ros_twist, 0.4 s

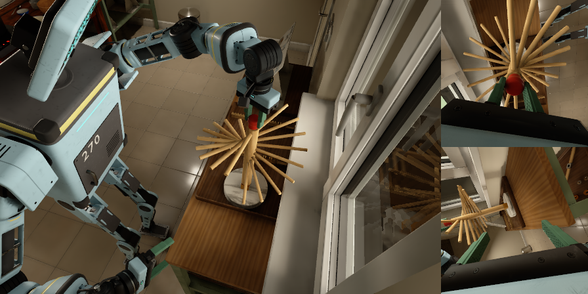R 404 -249 958, 42 83 -37, -17 -33 -93, 110. L 580 112 1234, 0 0 -100, -88 48 0, 36. Base. Camera 642 -460 1815, -17 60 -78, 96 27 -1

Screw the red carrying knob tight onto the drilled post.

right_twist: {linear: {x: 0.000, y: 0.000, z: 0.000}, angular: {x: 0.00, y: 0.00, z: 0.00}}
right_gripper: {position: 0.110}
left_twist: {linear: {x: 0.000, y: 0.000, z: -0.003}, angular: {x: 0.00, y: -0.01, z: -2.24}}
left_gripper: {position: 0.028}
cmd_vel: {linear: {x: 0.000, y: 0.000}, angular: {z: 0.000}}
